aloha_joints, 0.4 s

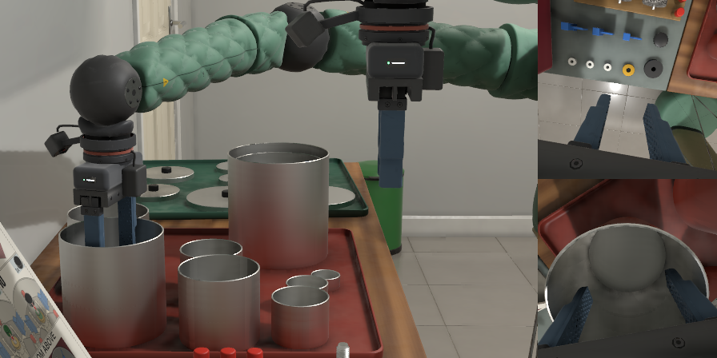R joints 99 -14 -98 57 -77 86 -100, 794 387 114, 1 0 -100, -17 -98 0, 81. L joints 43 113 -29 121 113 -95 18, 451 636 286, 0 0 -100, 1 -100 0, 38. Torso joints 487. Base. Camera 486 1470 479, 9 -97 -24, -100 -9 0
[0.753, 1.976, -0.504, 2.104, 1.965, -1.656, 0.314, 0.34, 1.732, -0.242, -1.712, 0.998, -1.352, 1.496, -1.744, 0.74, 0.487, 0.000, 0.000, 0.000]

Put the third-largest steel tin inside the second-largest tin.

[0.752, 1.975, -0.503, 2.103, 1.965, -1.657, 0.315, 0.34, 1.723, -0.243, -1.717, 0.997, -1.356, 1.490, -1.744, 1.00, 0.487, 0.000, 0.000, 0.000]
